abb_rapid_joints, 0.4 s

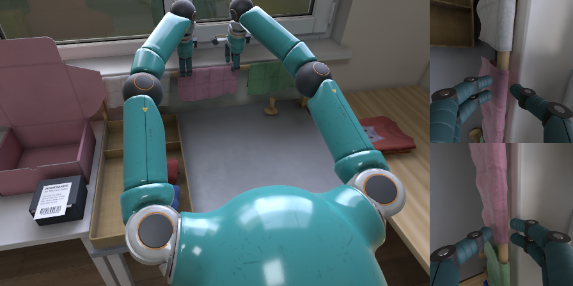R joints 145 33 -73 35 81 -93 33, 744 -80 237, 41 -2 -91, 91 -1 41, 24, tips 0 -21 146, 12 20 146, -12 20 147. L joints 150 36 -92 36 -80 86 32, 745 94 237, 41 1 -91, 91 0 41, 24, tips 0 21 146, 12 -20 146, -12 -20 147. Torso joints 263. Base. Camera -224 179 721, 74 -15 -65, -20 -98 0
T_ROB_R: MoveAbsJ [144.8,33.0,-72.6,34.6,81.3,-92.5,33.2], vmax, fine, tool0;
T_ROB_R: g_MoveTo 24.0;
T_ROB_R: Set_thumb [0.0,-21.2,145.5];
T_ROB_R: Set_index [11.5,20.0,146.4];
T_ROB_R: Set_middle [-11.5,19.9,146.6];
T_ROB_L: MoveAbsJ [149.8,36.2,-91.8,36.4,-80.5,86.3,32.1], vmax, fine, tool0;
T_ROB_L: g_MoveTo 23.9;
T_ROB_L: Set_thumb [0.0,21.0,145.6];
T_ROB_L: Set_index [11.5,-20.0,146.3];
T_ROB_L: Set_middle [-11.5,-20.1,146.8];
Set_torso [263.3];
Set_base [0.0,0.0,0.0];

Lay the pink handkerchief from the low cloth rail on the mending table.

T_ROB_R: MoveAbsJ [144.2,32.7,-72.6,34.3,81.1,-91.9,33.1], vmax, fine, tool0;
T_ROB_R: g_MoveTo 24.2;
T_ROB_R: Set_thumb [0.0,-21.3,145.6];
T_ROB_R: Set_index [11.5,20.2,146.7];
T_ROB_R: Set_middle [-11.5,19.9,146.9];
T_ROB_L: MoveAbsJ [149.2,36.2,-91.9,36.6,-80.6,85.7,32.2], vmax, fine, tool0;
T_ROB_L: g_MoveTo 24.2;
T_ROB_L: Set_thumb [0.0,21.3,145.7];
T_ROB_L: Set_index [11.5,-20.2,146.2];
T_ROB_L: Set_middle [-11.5,-20.3,146.9];
